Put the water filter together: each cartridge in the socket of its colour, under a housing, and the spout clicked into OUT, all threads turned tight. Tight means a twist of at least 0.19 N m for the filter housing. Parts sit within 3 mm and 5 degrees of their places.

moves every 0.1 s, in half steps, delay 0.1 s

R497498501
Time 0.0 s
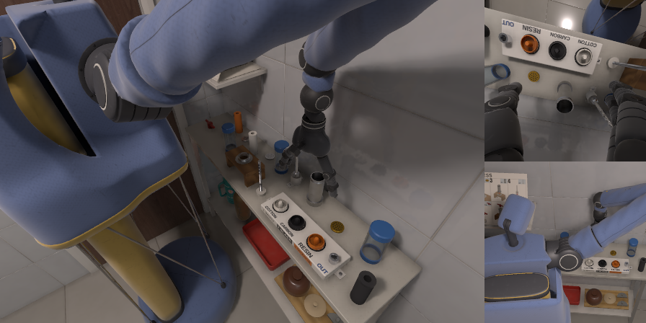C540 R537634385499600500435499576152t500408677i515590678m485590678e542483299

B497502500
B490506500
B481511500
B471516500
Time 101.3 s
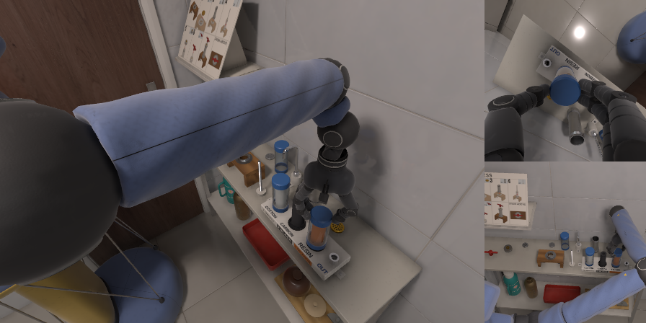C540 R539635349499600500415499552049t500462676i515533678m485534678e458526279

R500498500499596497500
R500496500498592499500
R502498501500590500500
R502498501500590500500e503498504
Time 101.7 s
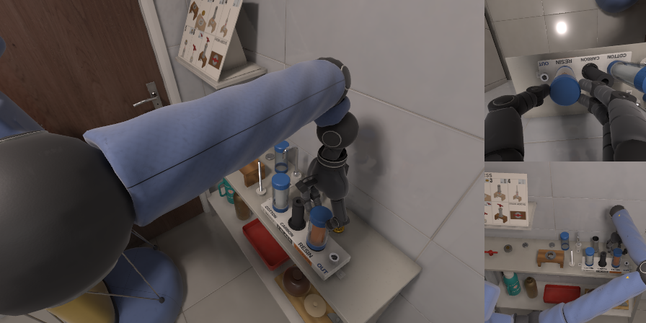C540 R539635349499600500470500595049t500462676i515533678m485534678e460531277

R501496498498592499500
R500498500498594499500
R501498498499592497500e502502501
R499496497498590499500e498486508
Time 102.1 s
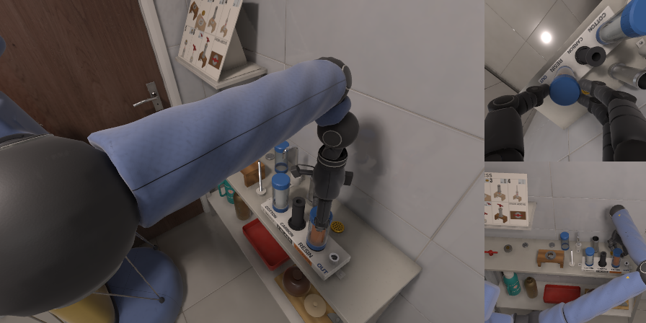C540 R539635350499600500538500593049t500461676i515532678m485533678e460532276

R499498497500590500500
R499498497500592500500
R499496497500592500500e505506503
R499496497498590499500e500486512
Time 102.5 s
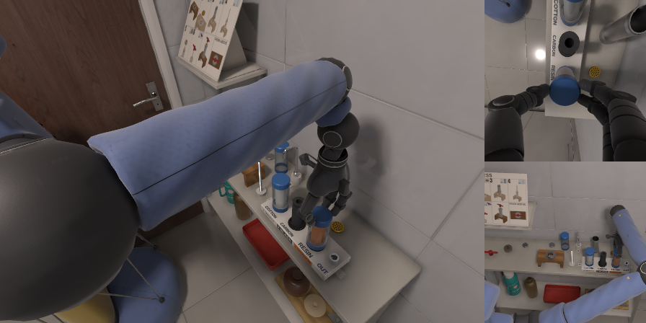C540 R539635350499600500588500548049t500461676i515532678m485533678e460532276

R498496499498586499500e499484511
R496496498500578500500e495470518
R497496496500562500500e489456524
R496496498498534499500
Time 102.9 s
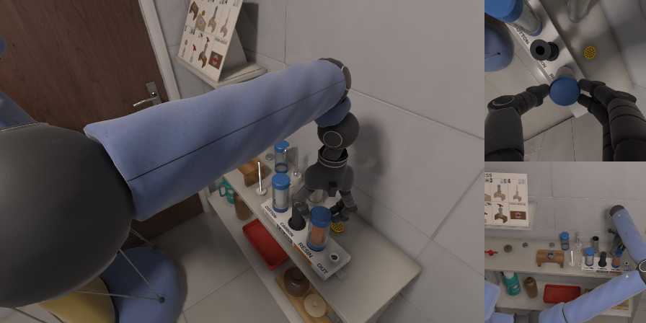C540 R540635350499600500599501485049t500461676i515532678m485533678e459528278

hold
hold
hold
Rt500508499i500493499m500493499
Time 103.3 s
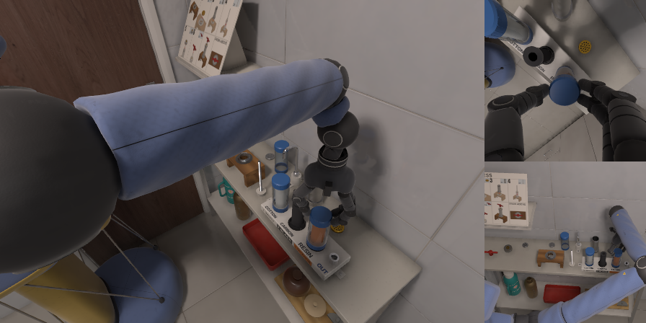C540 R540635350500600500595500470049t500461676i515532678m485533678e458524280

R496494498t500502500i500498500m500498500
Rt500499500i500501500m500501500
R496494498500496500500t500498500i500502500m500502500
R496484498500488500500t500497500i500504500m500504500e498488508
R496476500500472500500t500495500i500507500m500507500e491466520
R496480503500442500500t500494500i500509500m500507500e491462525
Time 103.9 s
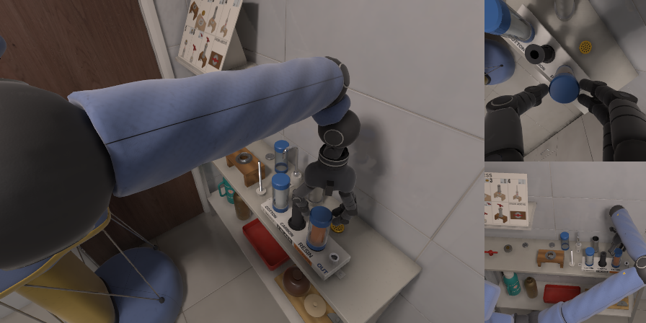C540 R540633349500600500597500476055t500458677i515535679m485536678e457522280

R497490501500416500500t500498500i500507500e494468524
R498496499500402500500t500501500m500503500e495472522
R498496499500400500500i500501500
R497496501500400500500
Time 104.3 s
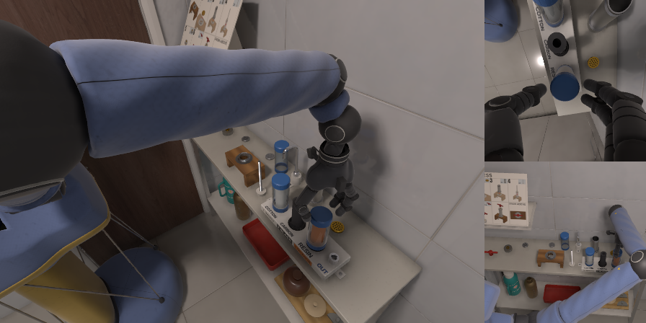C540 R540632349499600500595501530065t500454677i515543679m485541678e454514285

R497496501501400498500
R497496501501400498500e492470527
R497496501500402500500
R497494501500402500500
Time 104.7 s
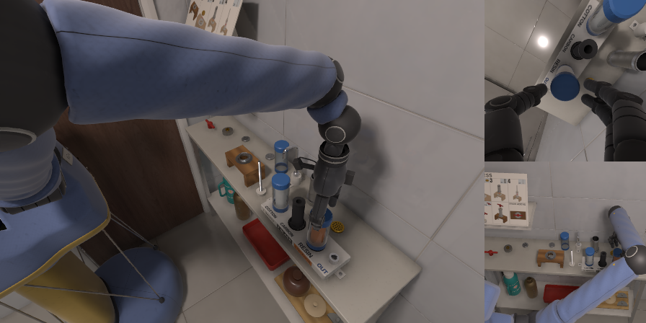C540 R540632349500600500541500591064t500455677i515543679m485542678e452507290

R497496501500400500500
R496496498500400500500
R497496501500398500500e492470539
R497496501501396498500
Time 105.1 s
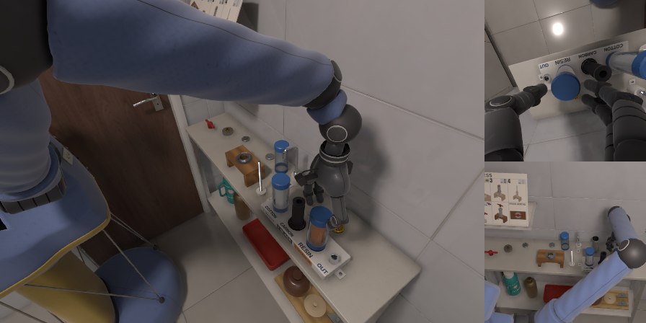C540 R540632349499600500467500594064t500456677i515543679m485542678e450499298

R497496501501396498500
R496496500500396500500e495472547
R497496501500396500500
R497494501500396500500
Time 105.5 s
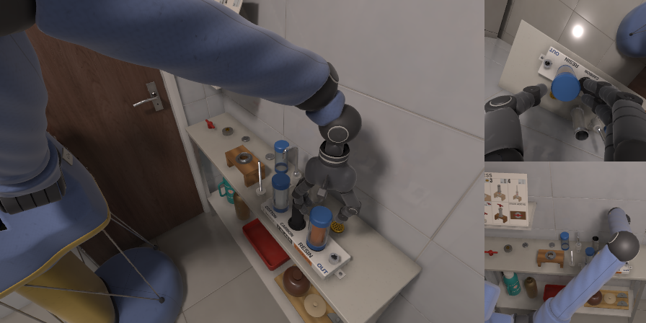C540 R539632349499600500410499543064t500456677i515543679m485542678e447492307

R498496499501396498500
R498496499501396498500e497478551
R497496501500398500500
R495496502500402500500e502490533
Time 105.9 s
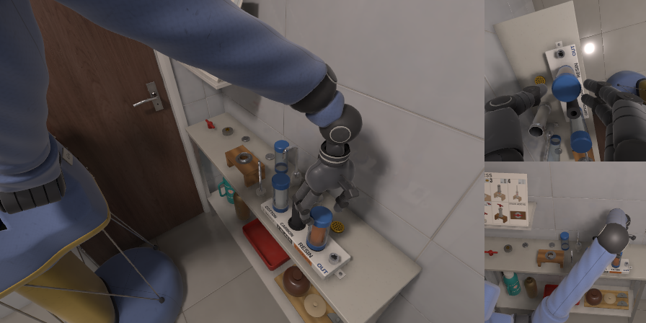C540 R540632349499600500406499466064t500456677i515543679m485542678e444485318

R496496500501404498500e506502506
R497496496501406498500e508508498
R496498498500406500500e510510499
R497498501500406500500e512510500
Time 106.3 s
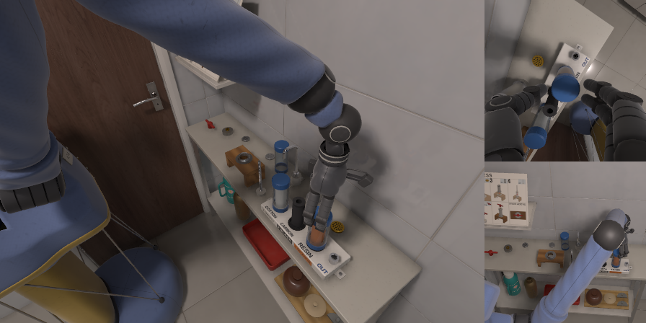C540 R540632349499600500452500412064t500456677i515543679m485542678e443483322

R499496502500406500500e510508499
R497496501500404500500e510508499
R496496500500404500500e510508499
R496496500500406500500e509506500
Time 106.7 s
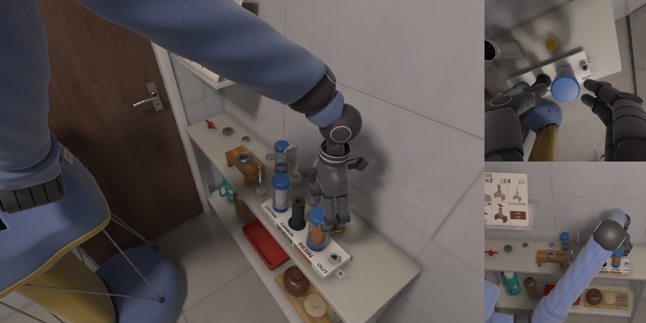C540 R540632349499600500522500403064t500456677i515543679m485542678e444483323

R497496501500406500500e509508500
R497500501498410499500e511510497
R497510501500434500500e517518486
R497516501500460500500e522524480
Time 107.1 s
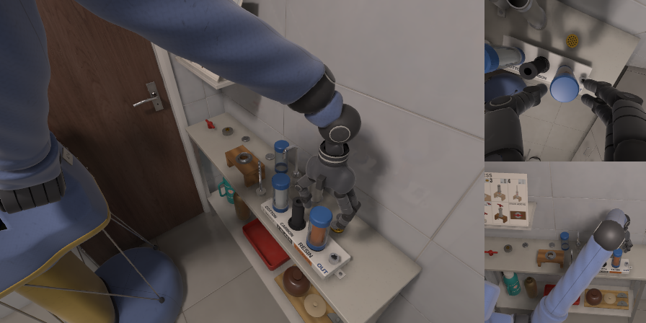C540 R540632349500600500578500438064t500456677i515543679m485542678e444483322

R498510499500482500500
hold
hold
hold
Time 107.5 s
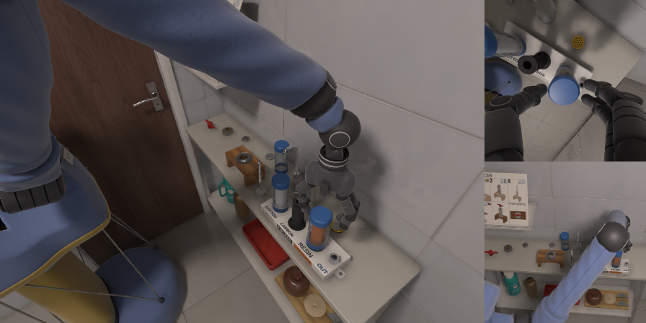C540 R540635349499600500585501448064t500456677i515543679m485542678e446485320

R497498501t500505500i500494500m500495500e511514488
R497500501e513518480
Rt500505500m500495500
Rt500501500i500494500m500495500
